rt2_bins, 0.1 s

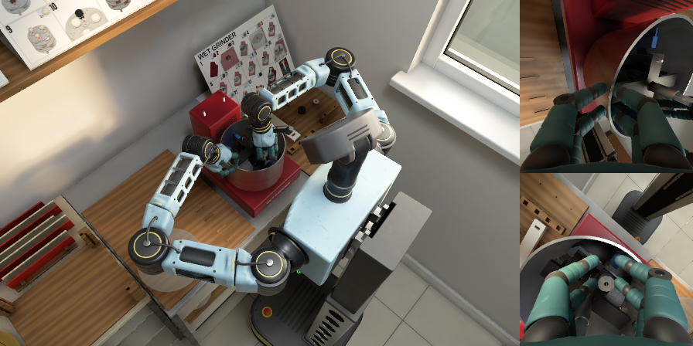R 346 -120 224, -16 -11 -98, -56 83 0, 20, tips 19 -17 131, 19 19 131, -19 19 131, -19 -20 131. L 421 -10 212, -4 -46 -89, -9 -88 46, 0, tips 19 8 131, 19 -6 130, -19 -7 130, -19 7 130. Base. Camera -91 482 1311, 32 -41 -85, -78 -63 1

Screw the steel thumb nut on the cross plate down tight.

0 127 130 128 128 129 95 223 128 129 128 128 127 128 128 130 128 128 126 128 128 128 128 128 128 128 255 128 128 128 128 128 128 128 128 128 128 128 128 128 128 128
